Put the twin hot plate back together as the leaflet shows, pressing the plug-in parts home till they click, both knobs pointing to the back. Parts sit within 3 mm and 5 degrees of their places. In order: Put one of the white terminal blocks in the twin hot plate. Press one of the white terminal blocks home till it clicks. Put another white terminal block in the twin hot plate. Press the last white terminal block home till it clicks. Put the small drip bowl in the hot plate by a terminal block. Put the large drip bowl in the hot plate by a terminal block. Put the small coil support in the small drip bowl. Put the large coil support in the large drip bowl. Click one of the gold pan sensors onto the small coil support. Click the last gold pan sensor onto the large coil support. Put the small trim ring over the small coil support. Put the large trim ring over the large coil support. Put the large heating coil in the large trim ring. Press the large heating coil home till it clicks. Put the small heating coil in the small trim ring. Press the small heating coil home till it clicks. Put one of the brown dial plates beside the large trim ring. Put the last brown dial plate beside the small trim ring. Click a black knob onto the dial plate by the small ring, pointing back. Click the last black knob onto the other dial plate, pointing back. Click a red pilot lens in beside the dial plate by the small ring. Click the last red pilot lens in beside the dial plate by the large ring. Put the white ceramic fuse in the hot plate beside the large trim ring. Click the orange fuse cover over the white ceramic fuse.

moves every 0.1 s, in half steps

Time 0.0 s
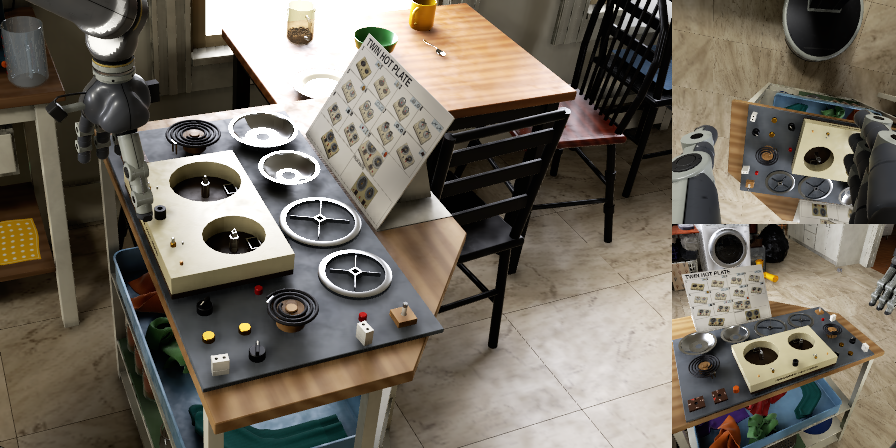C537 R432704540500600500449500586152t500408676i530590678m500590678r470590678e339604536

hold
B504500499
B514500497
B527500495
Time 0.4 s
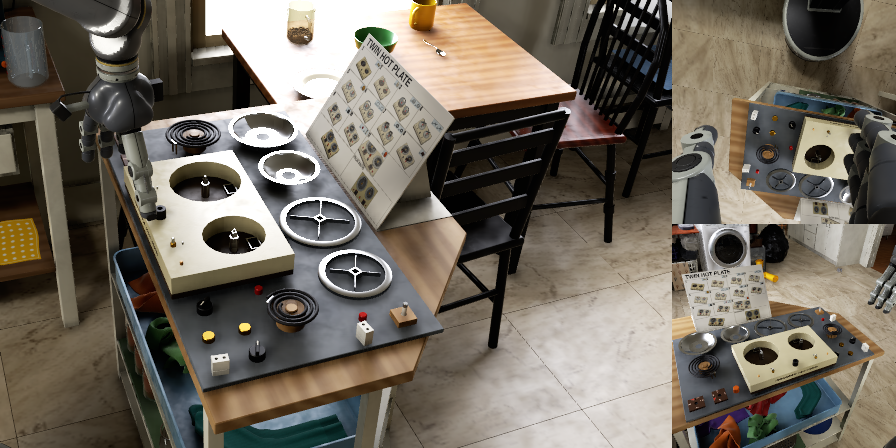C537 R435704541500600500449500586152t500408676i530590678m500590678r470590678e341604538

B539500492
B549500490
B556499488
B560499487
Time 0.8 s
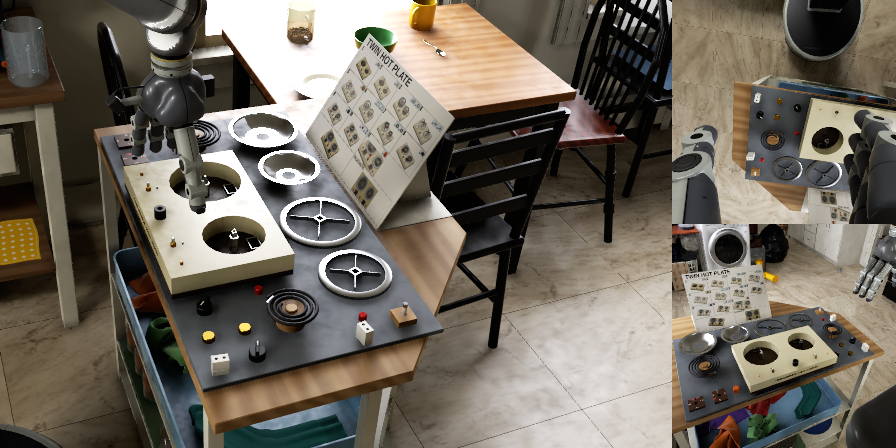C537 R455704548500600500452500588152t500408676i530590678m500590678r470590678e358604547

B561499488
B558499489
B551500490
B543500493
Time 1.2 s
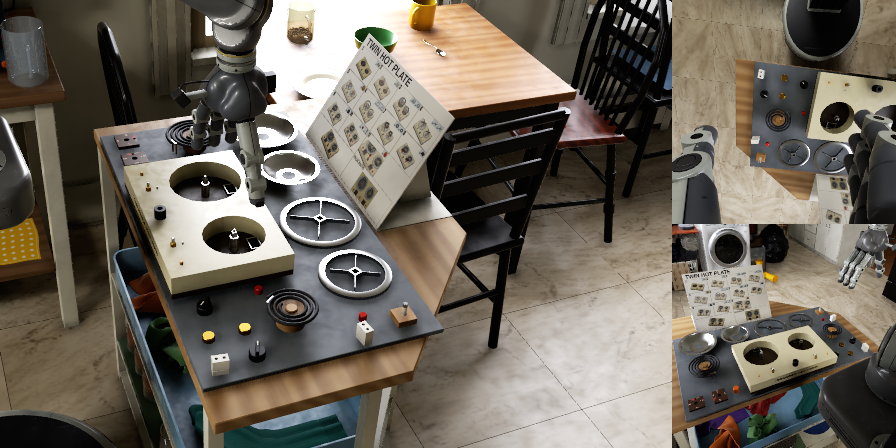C537 R477704556500600500455500589152t500408676i530590678m500590678r470590678e381604557

B532500493
B518500495
hold
hold
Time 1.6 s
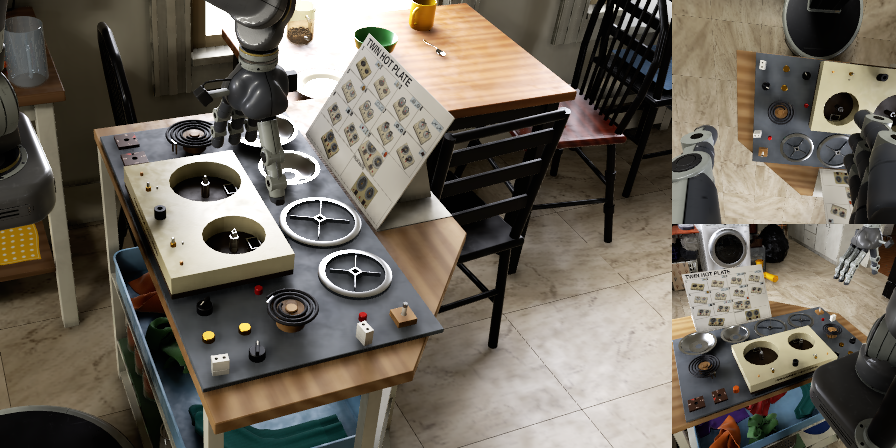C537 R482704557500600500456500590152t500408676i530590678m500590678r470590678e389604561

hold
hold
hold
R499504498
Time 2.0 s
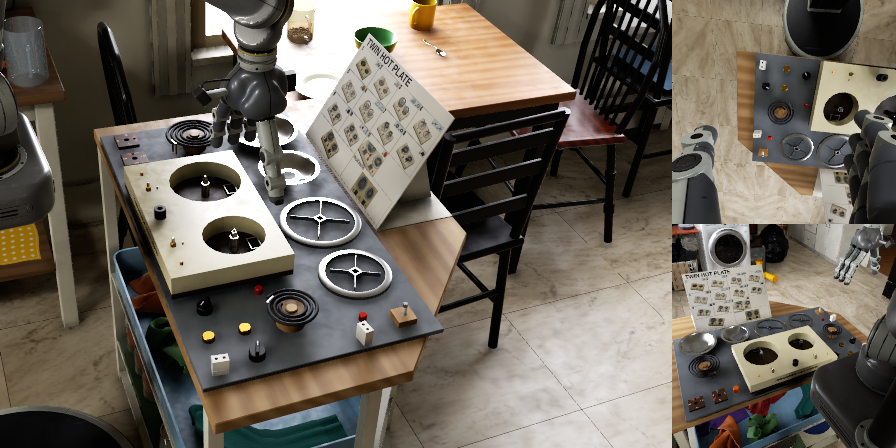C537 R482704557500600500456500590152t500408676i530590678m500590678r470590678e389604561

R499516498e500518500
R500532500e498534501
R501544502e500542500
R500552500e503542498
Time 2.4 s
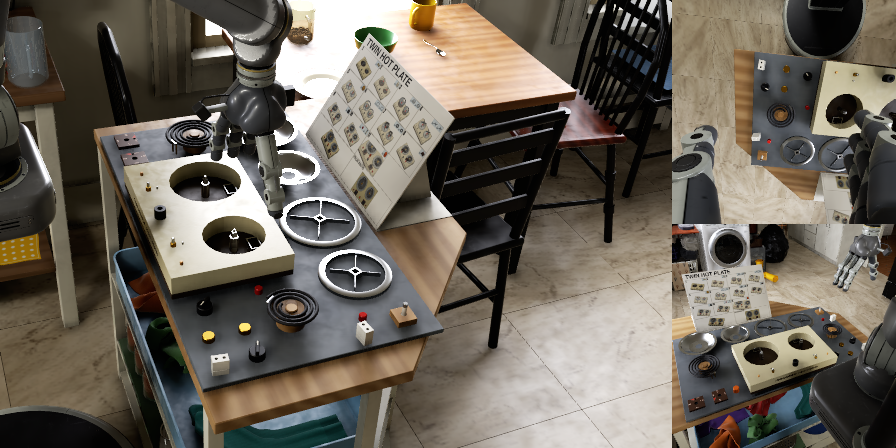C537 R482712557500600500456500590152t500408676i530590678m500590678r470590678e389610561

R498548501e502542499
R498544501e500542500
R500540500e500542500
R500538500e500542500
